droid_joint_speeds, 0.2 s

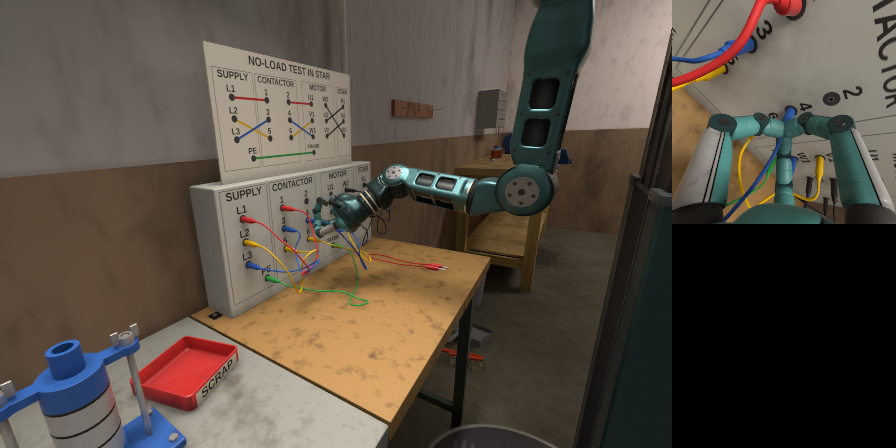R joints 4 -4 101 43 -60 24, 558 37 161, 94 -1 -34, 16 -87 47, 0, tips 0 -7 134, 4 3 135, -6 4 134. Torso joints 743. Base. Camera 47 667 381, 56 -79 -27, -82 -57 -4

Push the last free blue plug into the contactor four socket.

[0.02, -0.17, 0.19, 0.01, -0.01, -0.02, 1.00, 0.000, -0.065, 0.041, 0.073, 0.040, 0.064, -0.071, 0.043, 0.067, 0.000, 0.002, 0.000, 0.00]
